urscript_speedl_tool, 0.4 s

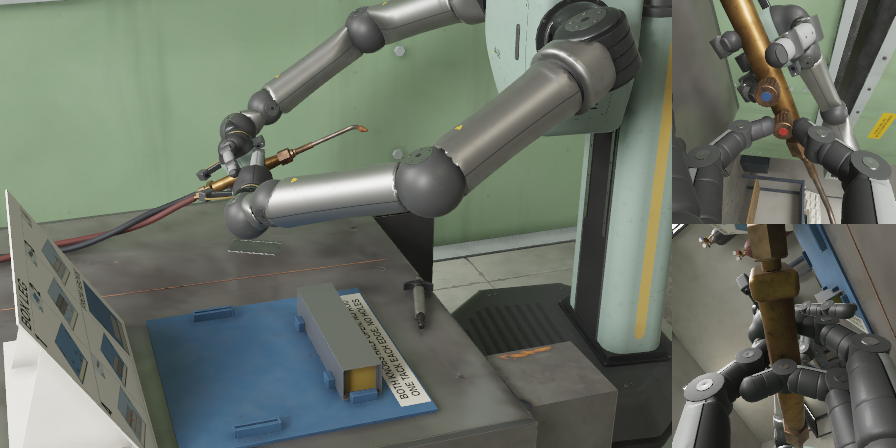R -192 736 1788, 8 4 -100, 45 89 7, 0, tips 0 -15 147, 23 13 146, 0 -19 106, -23 16 147. L -146 713 1750, 2 9 100, 3 -100 9, 11, tips 0 15 143, 23 -89 140, 0 -14 145, -23 -89 140. Base. Camera 1330, 0 42 91, 100 1 0

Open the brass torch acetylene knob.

speedl(in_tool([0.000, 0.000, 0.000, 0.00, 0.00, 0.00]), a=5) # right
rq_move(255) # right
set_thumb([0.000, 0.000, 0.000]) # right
set_index([0.000, 0.000, 0.000]) # right
set_middle([0.000, -0.003, 0.000]) # right
set_ring([0.000, 0.000, 0.000]) # right
speedl(in_tool([0.001, 0.000, 0.000, 0.01, -0.02, -1.97]), a=5) # left
rq_move(255) # left
set_thumb([0.000, 0.000, 0.000]) # left
set_index([0.000, 0.013, 0.008]) # left
set_middle([0.000, 0.000, 0.000]) # left
set_ring([0.000, 0.006, 0.003]) # left
set_base([0.000, 0.000, 0.000])
